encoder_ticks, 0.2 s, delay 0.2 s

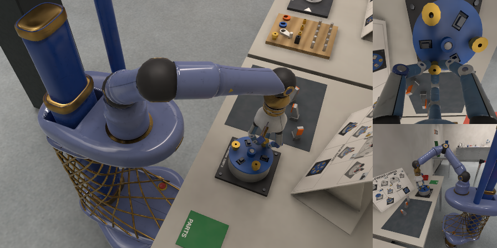R joints 38 44 71 104 -46 67 -100, 497 87 948, 0 0 -100, -85 53 0, 19, tips 0 -17 146, 15 8 147, -16 9 146. Torso joints 511. Base. Camera 550 -569 1817, -27 56 -78, 91 42 -2
2480,2549,2850,3231,1527,2807,909,19,0,-17,146,15,8,147,-16,9,146,511,0,0,2048

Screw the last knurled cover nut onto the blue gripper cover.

2419,2471,2731,3227,1631,2748,1409,4,0,-7,141,-2,1,138,1,0,137,511,0,0,2048
